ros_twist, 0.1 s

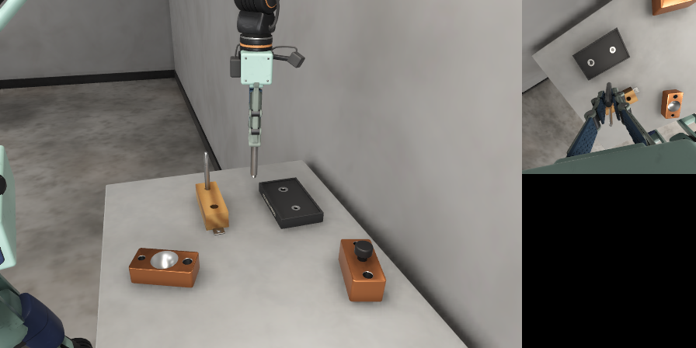R 566 66 186, -1 0 -100, -43 -90 1, 15. Base. Camera 187 -650 528, 43 77 -47, 88 -48 1

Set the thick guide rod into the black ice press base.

twist: {linear: {x: 0.200, y: 0.021, z: -0.074}, angular: {x: 0.00, y: 0.00, z: 1.44}}
gripper: {position: 0.000}
cmd_vel: {linear: {x: 0.000, y: 0.000}, angular: {z: 0.00}}
